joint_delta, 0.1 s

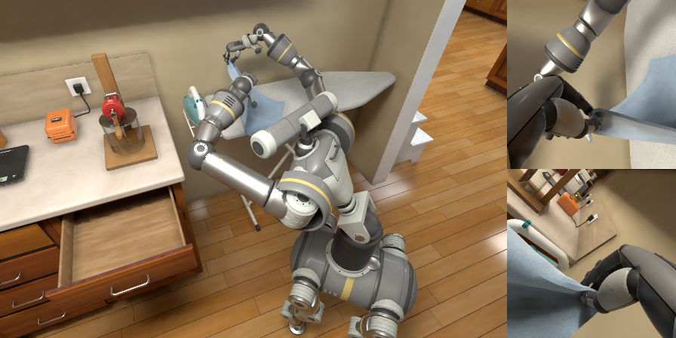R joints 141 66 -65 68 101 -70 -33, 794 -454 1106, 36 3 -93, 79 52 32, 2, tips 12 33 104, 19 47 106, 3 47 106, -11 41 102, -23 42 92. L joints 146 4 -76 96 75 -42 -7, 623 -270 1103, 53 -42 -74, 27 91 -33, 0, tips 11 -36 104, 13 -50 105, 6 -38 52, -9 -36 47, -18 -35 42. Torso joints 77. Camera 137 764 1768, 28 -65 -71, -92 -40 0

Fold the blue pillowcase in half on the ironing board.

R539492517461478480489498t503516494i498489495m500494497r500501500l500500500 L511472533456515535502500t504478489i504521491m500500500r500500500l501501501 T501
